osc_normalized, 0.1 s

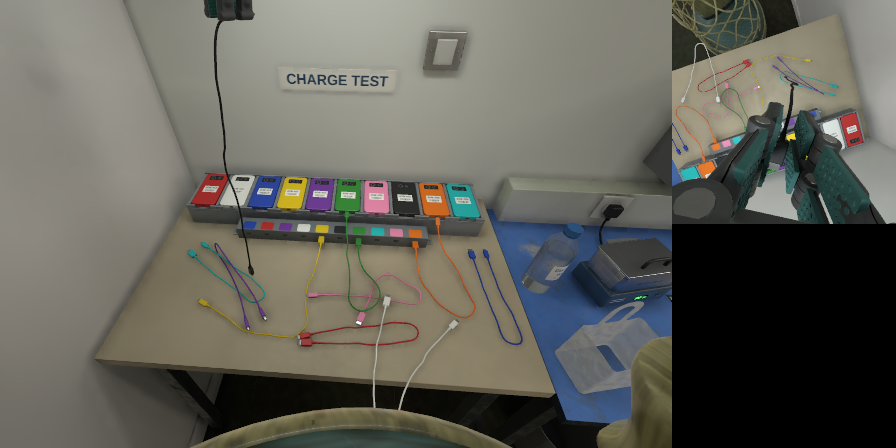R 663 24 1399, -10 11 -99, 77 64 0, 14. Base. Camera 130 -16 1495, 70 -14 -70, -19 -98 0

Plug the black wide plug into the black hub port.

[0.000, 0.000, 0.000, 0.000, 0.000, 0.000, 0.87, 0.000, 0.000, 0.000]
